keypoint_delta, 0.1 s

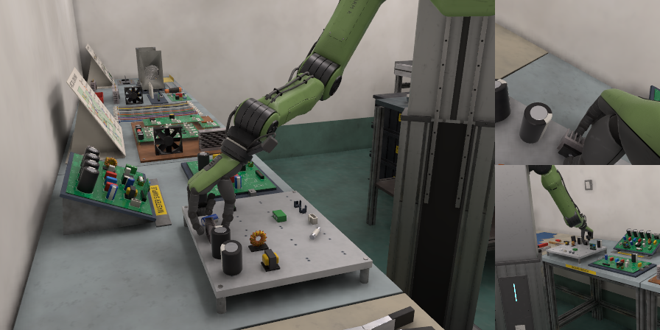R -75 388 763, 4 99 -13, -96 0 -29, 18, tips 15 23 125, 15 70 125, 6 44 74, -10 40 66. Base. Camera 414, -1 33 94, 100 2 0

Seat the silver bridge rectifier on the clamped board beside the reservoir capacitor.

R500500501494500499506500503t500508499i500496500m500500501r500500500 B500500500
